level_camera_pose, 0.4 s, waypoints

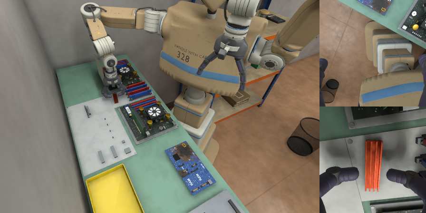R -228 708 774, 0 100 0, 95 0 30, 35, tips 0 -26 130, 0 25 131. L 214 367 502, 0 100 0, -85 0 53, 126, tips 0 75 146, 0 -74 147. Base. Camera 719, 2 71 71, 100 -3 0
R443677444500600500595500530035t500500500i500500500 L553592375500600500415500553126t500500500i500500500 B500500500

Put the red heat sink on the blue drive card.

R443681443500600499595500530012t500512500i500488500
